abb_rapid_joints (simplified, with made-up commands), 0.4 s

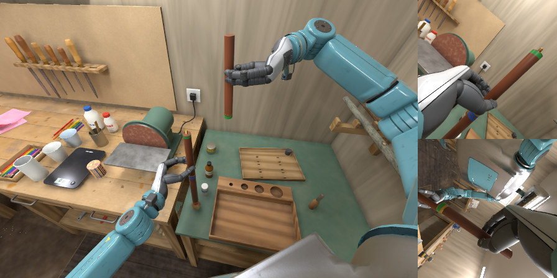R joints 67 64 -46 91 156 -81 -149, 431 -223 599, 49 85 -20, -86 50 2, 16, tips 15 30 124, 21 61 126, 4 62 125. L joints 21 18 -57 98 -32 -15 145, 434 -97 316, 14 -99 -9, -99 -14 0, 18, tips 15 -29 124, 20 -62 125, 4 -62 125. Torso joints 498. Base. Head -22 44. Camera 97 -31 759, 67 -27 -69, -38 -93 0
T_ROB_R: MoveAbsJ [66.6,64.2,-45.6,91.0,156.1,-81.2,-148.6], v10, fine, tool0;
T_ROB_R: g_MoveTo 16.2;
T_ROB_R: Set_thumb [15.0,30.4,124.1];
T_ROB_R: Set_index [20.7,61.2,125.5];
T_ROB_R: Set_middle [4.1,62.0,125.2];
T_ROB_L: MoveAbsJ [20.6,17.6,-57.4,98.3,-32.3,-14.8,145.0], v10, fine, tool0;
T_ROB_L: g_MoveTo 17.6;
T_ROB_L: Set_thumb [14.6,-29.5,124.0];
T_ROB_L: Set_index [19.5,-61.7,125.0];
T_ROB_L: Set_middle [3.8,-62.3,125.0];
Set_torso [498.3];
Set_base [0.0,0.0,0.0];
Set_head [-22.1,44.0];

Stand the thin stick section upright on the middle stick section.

T_ROB_R: MoveAbsJ [66.3,43.1,-36.7,81.4,149.1,-93.9,-145.4], v300, fine, tool0;
T_ROB_R: g_MoveTo 1.4;
T_ROB_R: Set_thumb [17.3,49.6,117.6];
T_ROB_R: Set_index [20.1,47.4,120.5];
T_ROB_R: Set_middle [4.7,56.2,122.5];
T_ROB_L: MoveAbsJ [20.6,17.7,-57.5,98.1,-32.2,-14.7,145.0], v10, fine, tool0;
T_ROB_L: g_MoveTo 3.0;
T_ROB_L: Set_thumb [17.5,-67.4,106.0];
T_ROB_L: Set_index [19.9,-35.7,113.1];
T_ROB_L: Set_middle [4.8,-48.4,118.9];
Set_base [0.0,0.2,0.0];
